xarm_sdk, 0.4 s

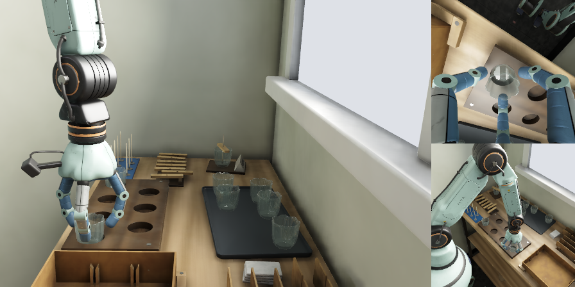R 312 -128 48, 0 0 -100, 0 100 0, 55, tips 0 -36 146, 31 18 146, -30 17 146. Base. Camera 475 -847 390, 6 96 -26, 100 -5 4
arm.set_servo_cartesian([312.4, -128.1, 47.8, 179.8, -0.2, 180.0])
arm.set_gripper_position(330)
arm.move_thumb(0.0, -36.4, 146.2)
arm.move_index(30.9, 17.6, 146.4)
arm.move_middle(-30.3, 17.3, 146.4)
base.move(0.0, 0.0, 0.0)

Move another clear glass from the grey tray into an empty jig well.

arm.set_servo_cartesian([315.9, -126.0, 66.4, 179.8, -0.2, 180.0])
arm.set_gripper_position(361)
arm.move_thumb(0.0, -38.1, 146.2)
arm.move_index(33.8, 19.2, 146.4)
arm.move_middle(-33.3, 18.8, 146.3)
